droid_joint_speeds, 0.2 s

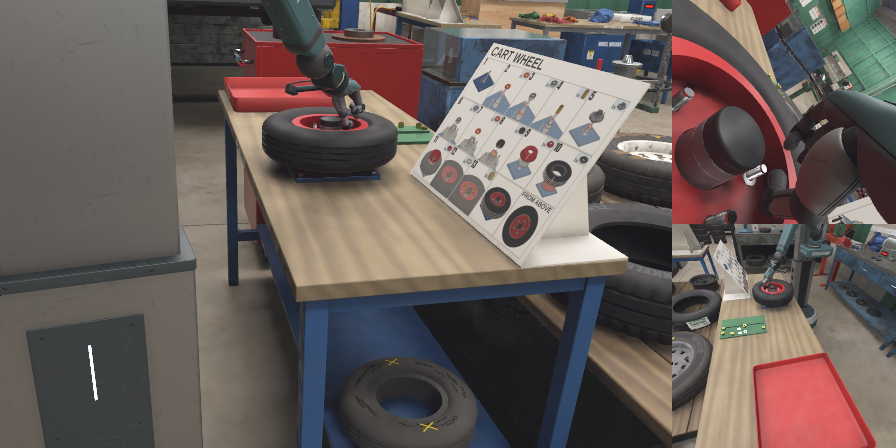R joints 58 56 84 -15 -15, 454 -615 912, 4 -36 -93, 67 -68 29, 14, tips 17 27 107, 17 69 108, 6 43 70. Torso joints 684. Base. Camera -865 -19 1261, 85 -36 -39, -37 -93 5

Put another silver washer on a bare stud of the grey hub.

[0.00, -0.10, 0.04, 0.06, 0.00, 0.86, 0.000, 0.000, 0.000, 0.000, 0.000, 0.000, 0.000, 0.000, 0.005, 0.000, 0.000, 0.000, 0.00]
